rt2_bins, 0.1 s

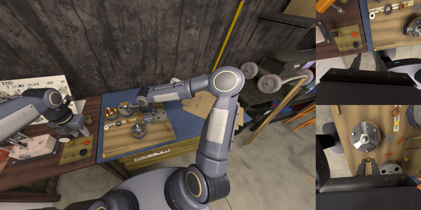R 415 -61 98, 0 0 -100, 100 -4 0, 16. L 372 254 205, 0 0 -100, -25 -97 0, 40. Base. Camera 49 -20 665, 65 -18 -74, -27 -96 0

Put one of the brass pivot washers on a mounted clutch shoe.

0 127 133 130 128 128 131 222 128 128 128 128 128 128 162 128 128 128
